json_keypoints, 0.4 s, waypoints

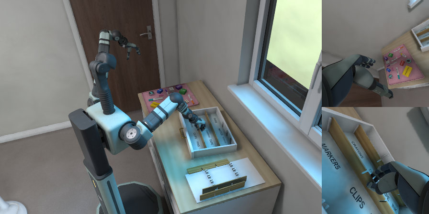R 603 -169 794, -1 0 -100, 93 -36 -1, 10, tips 13 27 104, 19 51 105, 3 49 104, -11 45 102. L 464 328 1251, 0 0 -100, -100 0 0, 81, tips 13 10 103, 18 -89 104, 3 -89 105, -11 -90 102. Base. Camera -381 -1086 2025, 47 64 -60, 76 -64 -9
{"right": {"points": [604.0, -168.9, 913.7, 588.3, -163.2, 793.9, 616.7, -174.2, 793.5], "thumb": [13.4, 26.5, 104.0], "index": [19.4, 50.7, 105.2], "middle": [3.1, 48.6, 104.4], "ring": [-10.8, 45.0, 101.9]}, "left": {"points": [464.2, 328.2, 1371.0, 413.7, 328.1, 1251.1, 514.3, 328.1, 1250.9], "thumb": [12.6, 10.3, 103.3], "index": [17.7, -89.0, 104.3], "middle": [3.4, -89.5, 105.3], "ring": [-10.5, -90.1, 102.1]}, "base": [0.0, 0.0, 0.000]}

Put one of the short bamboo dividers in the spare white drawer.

{"right": {"points": [603.9, -169.4, 924.8, 585.6, -162.8, 805.1, 619.3, -175.8, 804.6], "thumb": [12.4, 24.6, 104.6], "index": [18.4, 53.8, 105.5], "middle": [3.1, 53.6, 105.4], "ring": [-10.7, 54.0, 101.9]}, "left": {"points": [464.2, 328.0, 1371.0, 413.8, 327.9, 1251.0, 514.4, 327.9, 1250.9]}, "base": [0.0, -0.1, 0.000]}
